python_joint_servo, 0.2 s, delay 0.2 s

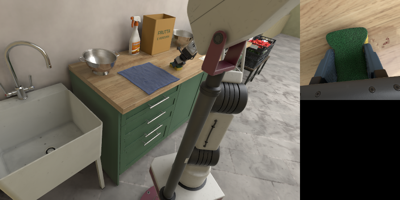R joints 20 3 24 103 44 29 109, 802 -221 1017, 53 16 -83, 28 -96 0, 48. Camera -385 516 1639, 73 -33 -60, -33 -94 12
arm.servo_j([0.352, 0.058, 0.419, 1.794, 0.759, 0.505, 1.896])
arm.gripper.move(0.048)

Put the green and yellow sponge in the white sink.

arm.servo_j([0.360, 0.043, 0.427, 1.806, 0.734, 0.455, 1.865])
arm.gripper.move(0.047)
